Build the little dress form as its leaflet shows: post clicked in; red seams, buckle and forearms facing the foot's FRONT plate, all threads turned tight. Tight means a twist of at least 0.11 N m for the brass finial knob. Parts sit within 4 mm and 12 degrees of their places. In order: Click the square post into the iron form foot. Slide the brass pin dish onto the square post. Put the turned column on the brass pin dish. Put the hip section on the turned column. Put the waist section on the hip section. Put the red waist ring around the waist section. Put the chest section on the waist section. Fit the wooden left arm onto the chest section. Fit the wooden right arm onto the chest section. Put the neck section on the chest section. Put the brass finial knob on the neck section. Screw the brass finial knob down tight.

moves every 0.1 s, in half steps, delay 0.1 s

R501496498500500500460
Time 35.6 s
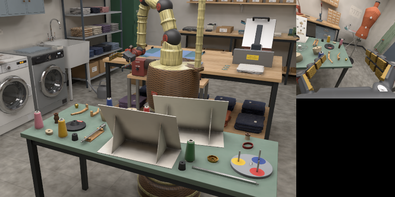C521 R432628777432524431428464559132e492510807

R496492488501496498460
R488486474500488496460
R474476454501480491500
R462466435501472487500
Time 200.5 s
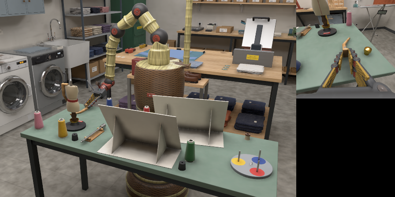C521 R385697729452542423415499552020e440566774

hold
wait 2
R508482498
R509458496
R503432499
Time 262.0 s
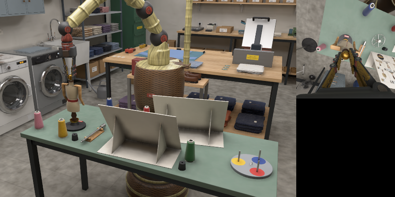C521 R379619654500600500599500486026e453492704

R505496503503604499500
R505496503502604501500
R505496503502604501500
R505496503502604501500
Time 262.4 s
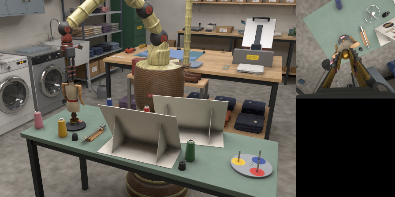C521 R379619654501600499560499420026e453492704

R505496503503606499500
R505496503504606500500
R505496503504604500500
R505496503503604499500
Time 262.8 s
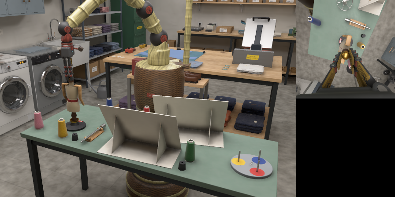C521 R379619654501600499485500401026e453492704

R506496501503604499500
R506496501503604499500
R506496501503604499500
R506496501503604499500
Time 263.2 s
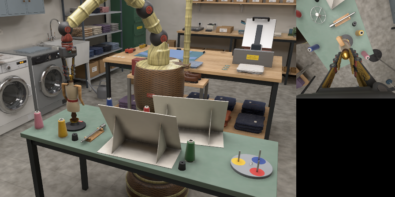C521 R379619655500600499420500440026e453492705

R506496501503604499500
R506496501503606499500
R506496501503606499500
R504496500501604498500
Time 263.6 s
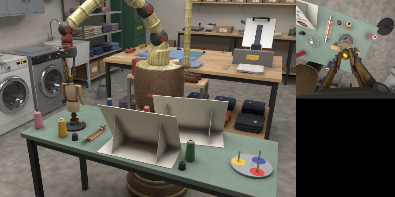C521 R379619655500600500401500515026e453492704

R504496500500596500500
R504496500500560500500
R504496500500522500500
hold
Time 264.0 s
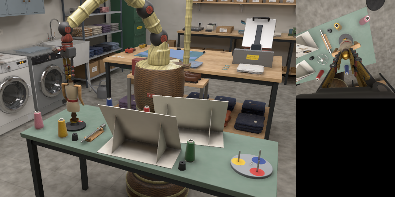C521 R379619655500600500424500565026e453493704

Re487500487
hold
hold
R503496502500500500510
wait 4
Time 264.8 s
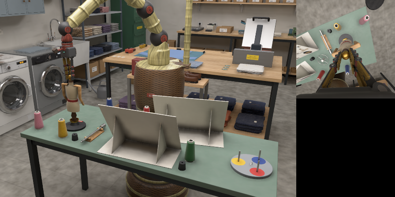C521 R379619655500600500425500566029e453493704

hold
R502496501500492500500
R502496501500456500500
R503496502500418500500
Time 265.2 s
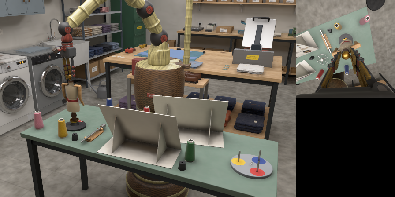C521 R379619655501600500420500560036e453493704

R504496500498402499500
R504496500498398499500
R503496502498398499500
R503496502498398499500
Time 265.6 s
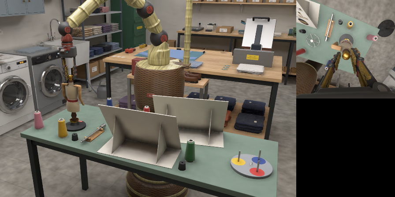C521 R379619654501600500400501491036e453493704

R502496501498398499500
R502496501497398501500
R503496502497398501500
R502494504500398500500
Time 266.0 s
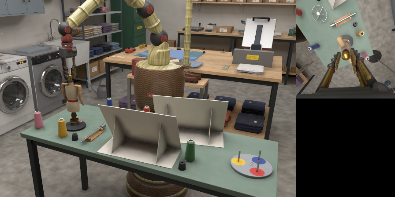C521 R379619654501600500435500424036e453493704

R503494502500398500500
R502496501498398499500
R503498502498398499500
R503496502498398499500
